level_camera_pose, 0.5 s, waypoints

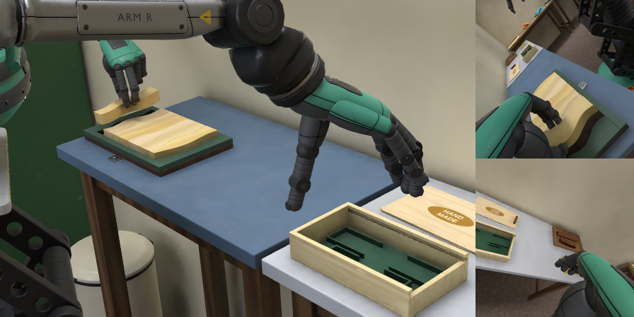R 84 369 719, 0 100 0, 96 0 28, 96, tips 15 -12 123, 21 106 124, 4 106 125, -13 107 122, -28 104 102. L -281 563 1583, 10 100 -2, -48 7 87, 27, tips 15 -24 124, 24 -66 126, 7 -67 126, -10 -42 56, -22 -42 51. Base. Camera 638, -3 41 91, 100 8 0
R521592430500600500596500528096t500500500i500500500m500500500r500500500l500500500 L430641646510600498452507587027t500500500i500500500m500500500r500500500l500500500 B500500500

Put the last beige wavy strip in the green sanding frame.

L429642646511599499451506587012t502479494i498511497m499510496
